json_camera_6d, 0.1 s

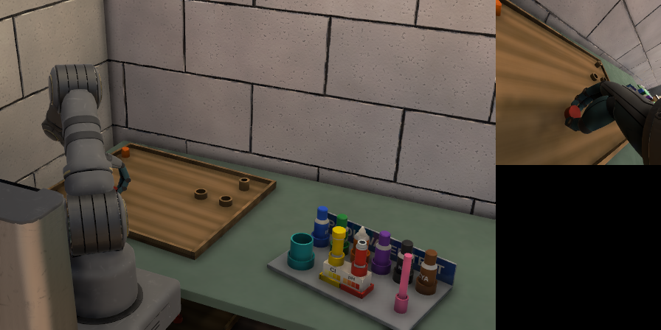R -333 59 1662, -2 90 44, 95 -12 28, 20, tips 13 23 104, 20 56 105, 6 56 105. Base. Camera 1692, 2 -90 -44
{"arm": {"position": [-0.333, 0.059, 1.662], "rotation": [-0.305, -0.425, 0.852, 0.952, -0.116, 0.283], "gripper": 0.020, "thumb": [0.013, 0.023, 0.104], "index": [0.020, 0.056, 0.105], "middle": [0.006, 0.056, 0.105]}, "base": [0.000, 0.000, 0.000]}

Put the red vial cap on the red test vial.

{"arm": {"position": [-0.333, 0.057, 1.661], "rotation": [-0.305, -0.423, 0.853, 0.952, -0.116, 0.283], "gripper": 0.006, "thumb": [0.014, 0.034, 0.102], "index": [0.019, 0.050, 0.103], "middle": [0.005, 0.050, 0.103]}, "base": [0.000, 0.000, 0.000]}
